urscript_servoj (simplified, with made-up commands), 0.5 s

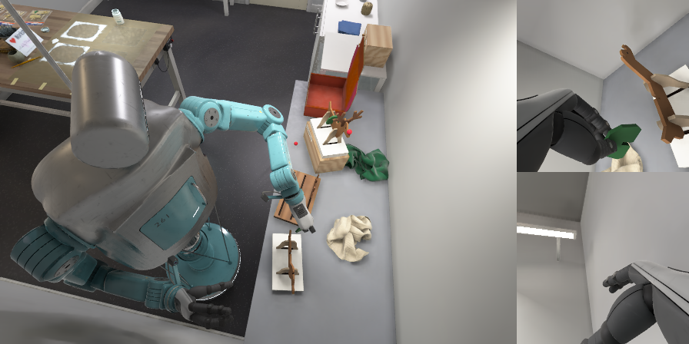R joints -16 11 -19 133 -157 -9 -156, 389 -90 428, 72 69 4, 39 -45 80, 96, tips 15 -12 123, 21 106 124, 4 106 125. L joints 23 52 -36 126 26 -69 18, 444 253 226, 21 24 -95, -87 49 -7, 1, tips 15 -38 124, 21 -53 125, 5 -54 126. Torso joints 441. Base. Camera 472 -92 1108, -28 42 -86, 82 58 1
right: servoj([-0.2732, 0.1889, -0.3263, 2.3215, -2.7396, -0.1625, -2.7286])
right: rq_move(0)
right: set_thumb([0.015, -0.012, 0.123])
right: set_index([0.021, 0.106, 0.124])
right: set_middle([0.004, 0.106, 0.125])
left: servoj([0.4006, 0.9148, -0.6252, 2.2030, 0.4498, -1.2090, 0.3108])
left: rq_move(254)
left: set_thumb([0.015, -0.038, 0.124])
left: set_index([0.021, -0.053, 0.125])
left: set_middle([0.005, -0.054, 0.126])
set_torso([0.441])
set_base([0.000, 0.000, 0.0000])

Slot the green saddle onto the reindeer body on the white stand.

left: servoj([0.5376, 0.8263, -0.7592, 2.1850, 0.5778, -1.1353, 0.0092])
left: rq_move(255)
left: set_thumb([0.017, -0.055, 0.117])
left: set_index([0.020, -0.042, 0.121])
left: set_middle([0.005, -0.046, 0.123])
set_base([0.000, 0.000, -0.0001])
